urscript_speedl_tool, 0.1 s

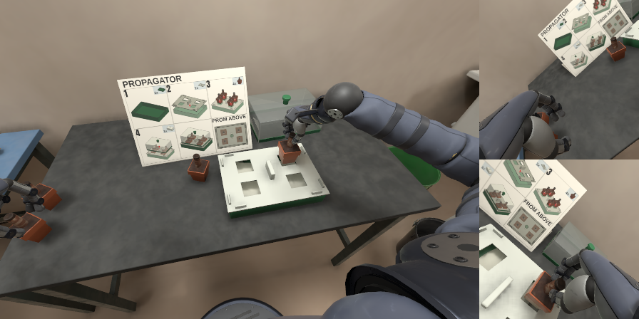R 163 431 466, 0 100 2, -33 -2 94, 13, tips 15 33 124, 24 61 125, 6 61 125, -10 43 56, -22 41 51. L -407 367 170, 0 100 0, 9 0 -100, 34, tips 15 -22 124, 24 -72 126, 6 -71 125, -10 -41 66, -21 -39 60. Base. Head -20 49. Camera 591, 0 75 66, 100 0 0

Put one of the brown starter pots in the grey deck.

speedl(in_tool([0.000, -0.006, 0.104, 0.00, 0.00, 0.00]), a=5) # right
rq_move(255) # right
set_thumb([0.000, 0.000, 0.000]) # right
set_index([0.000, 0.000, 0.000]) # right
set_middle([0.000, 0.000, 0.000]) # right
set_ring([0.000, 0.000, 0.000]) # right
set_little([0.000, 0.000, 0.000]) # right
speedl(in_tool([0.000, 0.000, 0.000, 0.00, 0.00, 0.00]), a=5) # left
rq_move(164) # left
set_thumb([0.000, 0.000, 0.000]) # left
set_index([0.000, 0.000, 0.000]) # left
set_middle([0.000, 0.000, 0.000]) # left
set_ring([0.000, 0.000, 0.000]) # left
set_little([0.000, 0.000, 0.000]) # left
set_base([0.000, 0.000, 0.00])
set_head([0.00, 0.00])
